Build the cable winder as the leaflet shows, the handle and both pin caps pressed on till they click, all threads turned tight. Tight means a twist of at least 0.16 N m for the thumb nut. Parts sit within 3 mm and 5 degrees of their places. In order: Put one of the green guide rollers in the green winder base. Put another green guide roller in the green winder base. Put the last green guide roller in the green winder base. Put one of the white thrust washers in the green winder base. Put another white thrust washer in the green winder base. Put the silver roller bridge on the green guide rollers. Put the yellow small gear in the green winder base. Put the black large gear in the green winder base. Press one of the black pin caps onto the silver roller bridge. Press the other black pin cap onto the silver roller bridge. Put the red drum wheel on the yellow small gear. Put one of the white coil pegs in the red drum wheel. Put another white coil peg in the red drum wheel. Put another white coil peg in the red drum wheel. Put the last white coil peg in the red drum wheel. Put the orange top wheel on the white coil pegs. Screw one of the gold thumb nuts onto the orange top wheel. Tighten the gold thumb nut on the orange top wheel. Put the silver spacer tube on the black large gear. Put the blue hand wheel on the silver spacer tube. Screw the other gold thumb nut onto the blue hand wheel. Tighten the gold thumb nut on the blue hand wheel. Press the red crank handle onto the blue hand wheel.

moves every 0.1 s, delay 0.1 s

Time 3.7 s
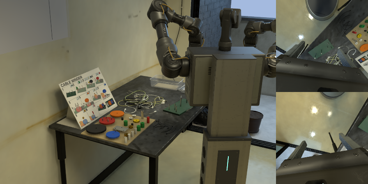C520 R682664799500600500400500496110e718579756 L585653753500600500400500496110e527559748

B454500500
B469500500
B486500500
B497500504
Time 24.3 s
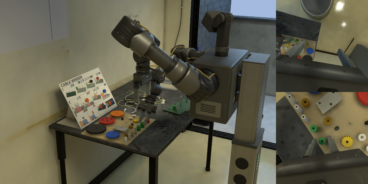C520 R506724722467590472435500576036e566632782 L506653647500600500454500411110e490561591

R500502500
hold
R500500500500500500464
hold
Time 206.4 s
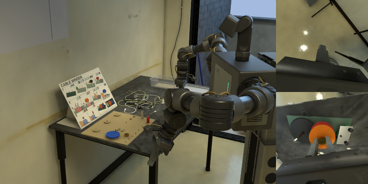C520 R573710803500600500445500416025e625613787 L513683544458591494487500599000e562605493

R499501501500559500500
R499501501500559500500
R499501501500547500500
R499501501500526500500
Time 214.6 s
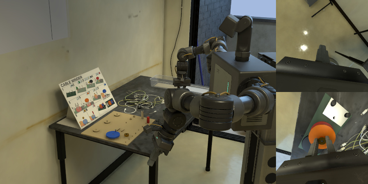C520 R573711803501600500400501492025e626617787 L513684544458591494487500599000e562606493

hold
R500500500500500500510
hold
hold
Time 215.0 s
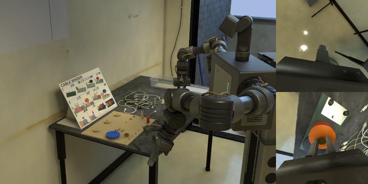C520 R573711803501600500400500492029e626617787 L513684544458591494487500599000e562606493

hold
R500500500500496500500
R500500500500478500500
R500500500500458500500
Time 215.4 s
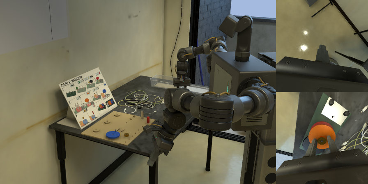C520 R573711803501600500402500483035e625617787 L513684544458591494487500599000e562606493

R500499499500445500500e498494500
R500499499500441500500
R500499500500441500500
R500500501500442500500
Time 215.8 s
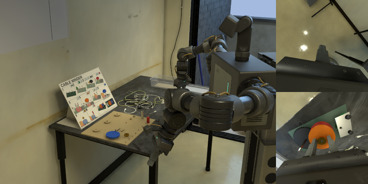C520 R573710803501600500433500426035e625615787 L513684544458591494487500599000e562606493

R500500500500442500500e498493500
R500500500500441500500
R500500500500441500500
R500500500500442500500e497493500
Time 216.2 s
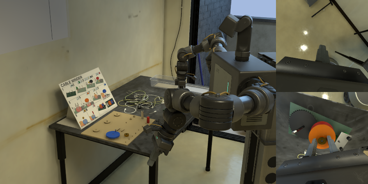C520 R573711803500600500505500400035e624612787 L513684544458591494487500599000e562605493

R500500500500442500500
R500500500500442500500
R500500500500442500500
R500499500500441500500e497495500
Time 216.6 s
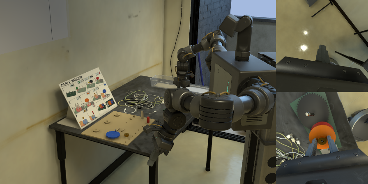C520 R573711803500600500574500432035e622608787 L513684544458591494487500599000e562605493

R500499500500441500500
R500500500500441500500
R500500500500442500500
R500500499500442501500
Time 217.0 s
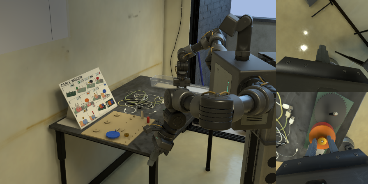C520 R573711803500600500599500514035e620605787 L513684544458591494487500599000e562605493

R500500499500441501500e497494499
R500500500500442500500
R500500500500442500500
R500499500500442500500
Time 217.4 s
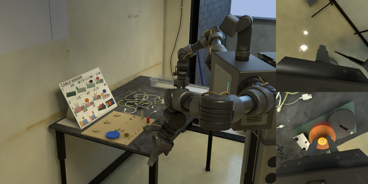C520 R573711803500600500560500580035e618602786 L513683544458591494487500599000e562605493

R500500500500441500500e497493499
R500499500500442500500
R501500500500442500500
R500500500500442500500
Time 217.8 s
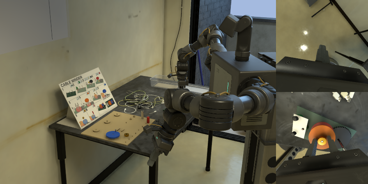C520 R573710803500600500496500600035e616600786 L513684544458591494487500599000e562605493

R500500500500441500500e495493499
R499499500500445500500
R500500500500463500500
R501500500
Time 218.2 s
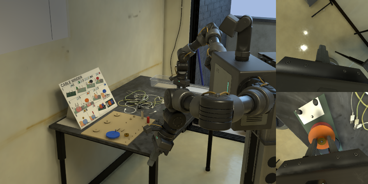C520 R573710803500600500429500570035e614597786 L513684544458591494487500599000e562605493

hold
R501500500500500500465
hold
hold
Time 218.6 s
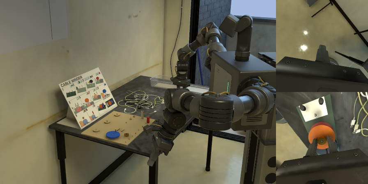C520 R573711803500600500424500565026e613597786 L513684544458591494487500599000e562605493

hold
R500500500500504500500
R500500500500522500500
R500500500500542500500
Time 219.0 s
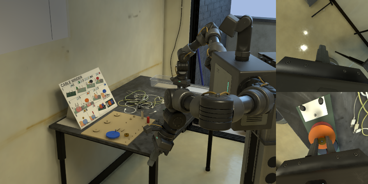C520 R573711803500600500427500568025e613597786 L513684544458591494487500599000e562605493

R499500500500555500500e509507501
R499500500500558500500
R499500500500559500500
R500500500500559500500
